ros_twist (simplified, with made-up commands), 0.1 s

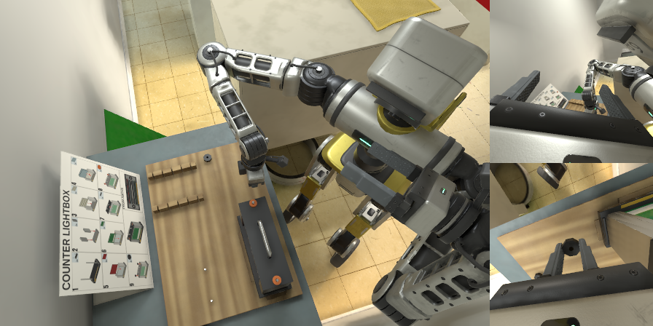R 285 -231 960, 0 0 -100, 61 80 0, 28. L 298 18 1430, 0 -100 -6, -84 3 -53, 110. Base. Camera 576 43 1845, -31 -34 -89, -69 72 -3

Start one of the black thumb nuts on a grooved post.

right_twist: {linear: {x: 0.044, y: 0.060, z: 0.186}, angular: {x: -0.03, y: 0.00, z: 0.73}}
right_gripper: {position: 0.018}
left_twist: {linear: {x: 0.000, y: 0.000, z: 0.000}, angular: {x: 0.00, y: 0.00, z: 0.00}}
left_gripper: {position: 0.110}
cmd_vel: {linear: {x: 0.000, y: 0.000}, angular: {z: 0.00}}
